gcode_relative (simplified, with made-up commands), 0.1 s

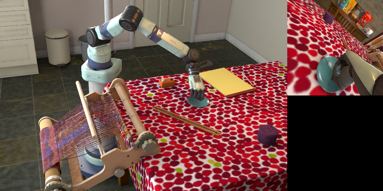R 248 647 781, 5 2 -100, 88 47 5, 0, tips 17 38 106, 19 51 108, 7 45 64, -10 41 58, -22 41 52. Camera 1797 710 1731, -83 -20 -52, -25 97 3

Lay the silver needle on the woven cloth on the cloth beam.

G4 P0
